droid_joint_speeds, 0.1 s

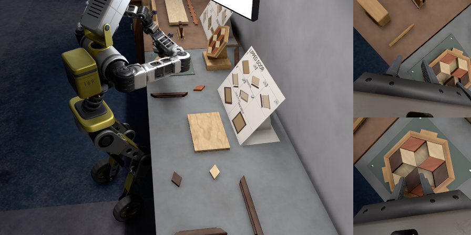R joints 85 1 -93 85 -116 71 55, 474 124 894, 37 24 -90, 54 -84 0, 37. L joints 97 63 -98 108 -108 74 59, 506 303 943, 42 8 -91, 18 -98 0, 51. Torso joints 371. Base. Camera -359 -1220 1897, 41 60 -69, 83 -56 0

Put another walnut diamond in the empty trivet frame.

[0.02, -0.16, 0.06, -0.37, 0.35, 0.21, -0.31, 0.71, 0.01, -0.01, 0.00, 0.01, 0.00, 0.02, 0.02, 0.54, -0.001, 0.000, 0.000, 0.00]
